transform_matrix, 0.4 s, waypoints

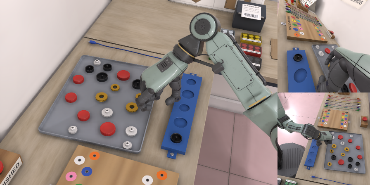R 434 -257 34, -1 1 -100, 94 35 0, 26, tips 22 25 128, 22 88 130, 8 52 89, -14 49 79. Camera 563 356 681, -8 -72 -69, -100 6 5
matrix: -0.346 0.938 -0.005 0.434 0.938 0.346 0.005 -0.257 0.007 -0.003 -1.000 0.034; gripper: 0.026; thumb: 0.022 0.025 0.128; index: 0.022 0.088 0.130; middle: 0.008 0.052 0.089; ring: -0.014 0.049 0.079

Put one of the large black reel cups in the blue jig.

matrix: -0.342 0.940 -0.002 0.481 0.940 0.342 -0.002 -0.372 -0.001 -0.002 -1.000 0.028; gripper: 0.027; ring: -0.014 0.049 0.080
